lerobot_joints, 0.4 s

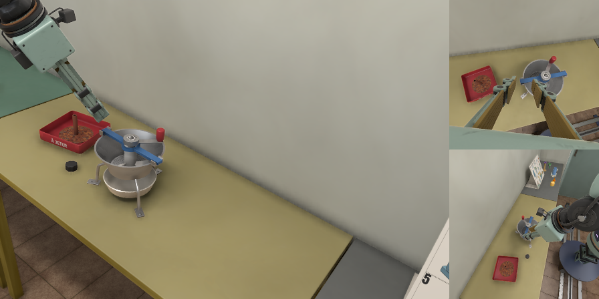R joints -35 35 136 -111 26 -18, 622 250 217, 48 -16 -86, -31 -95 0, 46. Torso joints 166. Camera 71 -470 714, 71 44 -55, 59 -80 12
{"j1.pos": -35.1, "j2.pos": 34.7, "j3.pos": 136.0, "j4.pos": -111.2, "j5.pos": 25.7, "j6.pos": -17.6, "grip.pos": 26, "t1.pos": 166.4}

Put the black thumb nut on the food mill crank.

{"j1.pos": -33.9, "j2.pos": 36.4, "j3.pos": 130.1, "j4.pos": -88.7, "j5.pos": 12.0, "j6.pos": -48.4, "grip.pos": 26, "t1.pos": 166.2}
